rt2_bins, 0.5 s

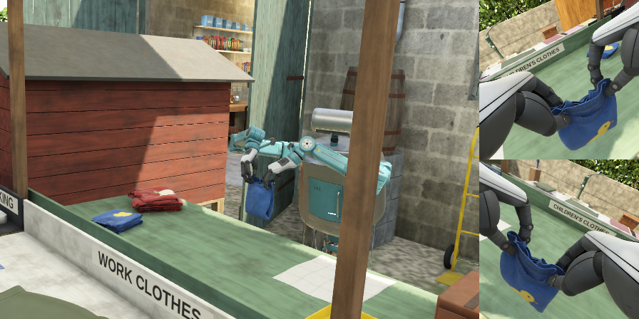R 609 -55 222, 0 37 -93, 99 15 6, 4, tips 14 38 123, 17 57 125, 4 57 124. L 608 35 221, 2 -36 -93, -99 10 -7, 4, tips 15 -39 123, 20 -58 124, 4 -58 124. Base. Camera 2034 1302 718, -69 -70 -20, -72 69 6

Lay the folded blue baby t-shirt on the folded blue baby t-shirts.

0 128 128 128 128 128 128 255 128 128 128 128 128 128 128 128 128 129 128 128 128 128 128 255 128 128 128 128 128 128 128 128 128 152 104 129
